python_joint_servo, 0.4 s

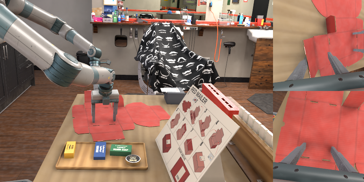R joints 52 29 -84 86 66 -63 -34, 567 -79 17, 0 27 -96, 100 1 0, 95. L joints 58 46 -91 91 87 -49 39, 560 202 55, 0 -43 -90, 0 -90 43, 71. Torso joints 865. Base. Camera 398 -1377 594, 24 92 -31, 97 -24 3
right.servo_j([0.912, 0.499, -1.461, 1.507, 1.159, -1.094, -0.588])
right.gripper.move(0.095)
left.servo_j([1.020, 0.808, -1.596, 1.595, 1.525, -0.855, 0.682])
left.gripper.move(0.071)
torso.move(0.865)
base.move(0.000, 0.000, 0.000)

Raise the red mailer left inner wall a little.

right.servo_j([0.895, 0.489, -1.466, 1.476, 1.156, -1.072, -0.607])
right.gripper.move(0.096)
left.servo_j([1.065, 0.793, -1.591, 1.662, 1.493, -0.899, 0.787])
left.gripper.move(0.070)
torso.move(0.864)
